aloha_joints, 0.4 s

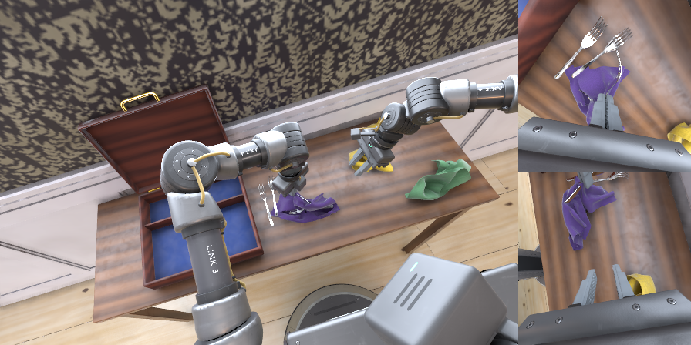R joints 106 38 -110 111 -52 15 77, 505 -151 101, 0 42 -91, 100 -1 0, 30. L joints 109 6 -115 98 -65 15 34, 506 57 73, 0 -1 -100, 54 -84 1, 2. Torso joints 607. Base. Camera 128 145 883, 51 -1 -86, -26 -95 -15
[1.896, 0.104, -2.000, 1.708, -1.131, 0.265, 0.596, 0.02, 1.849, 0.658, -1.919, 1.932, -0.900, 0.262, 1.349, 0.28, 0.607, 0.000, 0.000, 0.000]

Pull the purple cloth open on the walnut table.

[1.889, 0.077, -2.008, 1.643, -1.130, 0.283, 0.563, 0.00, 1.849, 0.658, -1.919, 1.932, -0.900, 0.262, 1.348, 0.28, 0.608, 0.000, 0.000, 0.000]
